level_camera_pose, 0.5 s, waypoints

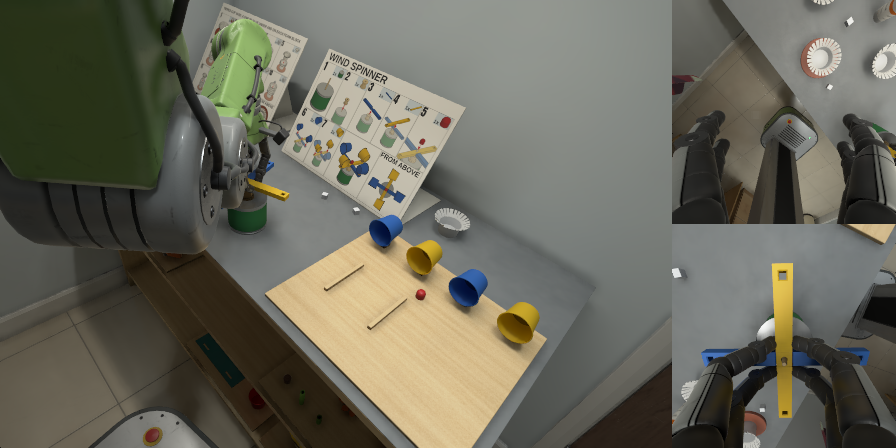R -127 456 668, 0 100 0, -39 0 -92, 13, tips 18 -14 146, 18 15 146, -18 14 146, -18 -14 146. L -427 334 771, 0 100 0, 100 0 8, 126, tips 18 74 147, 18 -74 147, -18 -74 147, -18 74 147. Base. Camera 568, 8 63 77, 99 -12 0
R468614417500600500461500408013t500500500i500500500m500500500r500500500 L393584443500600500600500508126t500500500i500500500m500500500r500500500 B500500500

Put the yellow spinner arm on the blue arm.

R468614417500600501461501408019t500496500i500503500m500504500r500496500
